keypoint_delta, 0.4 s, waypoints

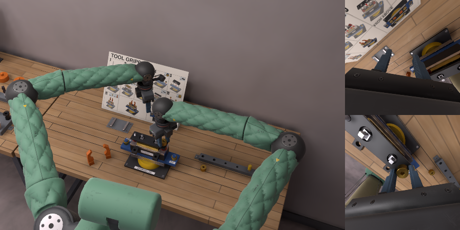R -33 1391 1121, 0 100 0, 79 0 61, 31. L -114 1377 1323, 0 100 1, 30 1 -95, 52. Base. Camera 1566, 0 74 68, 100 0 0

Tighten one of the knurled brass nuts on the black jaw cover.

R499500500541500479461500519 L500500500 B500500500
